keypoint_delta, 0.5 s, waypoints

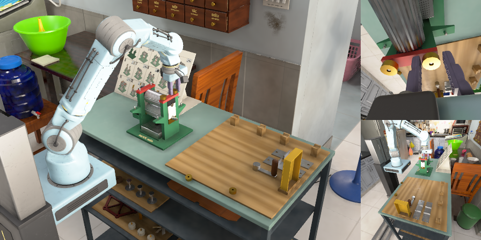R -55 742 1454, 0 100 0, 67 0 74, 32. Base. Camera 955, -1 52 86, 100 3 0

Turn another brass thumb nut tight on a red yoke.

R514501498550500489450500511 B500499500
